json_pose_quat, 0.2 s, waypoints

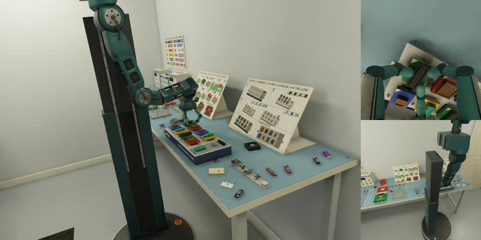R -52 332 55, 0 2 -100, 100 4 0, 31, tips 0 -25 134, 20 11 134, -21 12 134. Base. Camera 1128 -81 509, -91 28 -32, 33 94 -11
{"arm": {"position": [-0.052, 0.332, 0.055], "rotation": [0.006, -0.693, -0.721, -0.007], "gripper": 0.031, "thumb": [0.000, -0.025, 0.134], "index": [0.020, 0.011, 0.134], "middle": [-0.021, 0.012, 0.134]}, "base": [0.000, 0.000, 0.000]}

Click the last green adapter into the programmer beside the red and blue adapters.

{"arm": {"position": [-0.052, 0.331, 0.041], "rotation": [-0.002, -0.693, -0.721, -0.005], "gripper": 0.016, "thumb": [0.000, -0.022, 0.135], "index": [0.016, 0.009, 0.134], "middle": [-0.019, 0.011, 0.135]}}
